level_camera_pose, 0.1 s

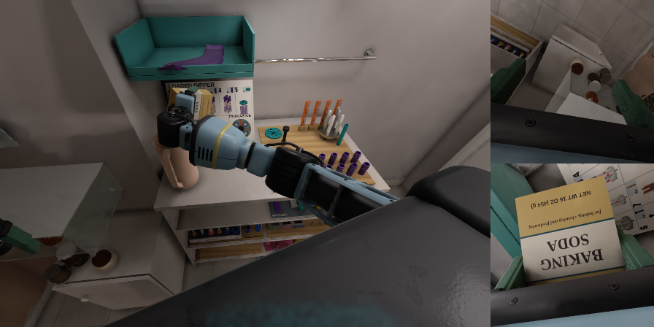R -178 318 603, 3 18 98, -25 95 -17, 87. L -454 362 119, 0 100 0, -93 0 -37, 110. Base. Camera 642, 0 71 70, 100 0 0
R456579401503518598475595483087 L387591280500600500407500463110 B500500500

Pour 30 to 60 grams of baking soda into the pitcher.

R457581402497531595459586471085 L387590280500600500407500463110
